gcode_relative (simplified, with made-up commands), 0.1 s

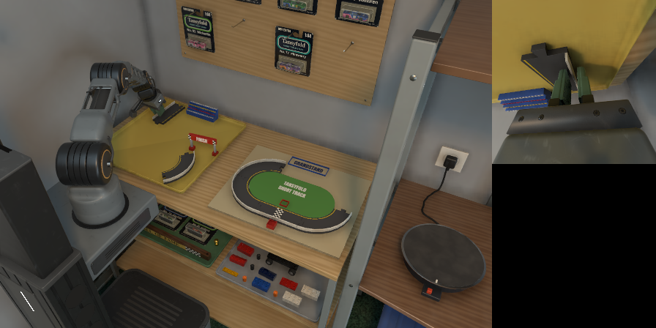R 656 281 32, 38 -1 -93, 3 100 0, 15. Base. Camera -428 -750 975, 66 37 -65, 49 -87 0

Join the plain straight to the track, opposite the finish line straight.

G91 G1 X0.0 Y0.0 Z0.0 A0.0 B0.0 C0.0 S9.6
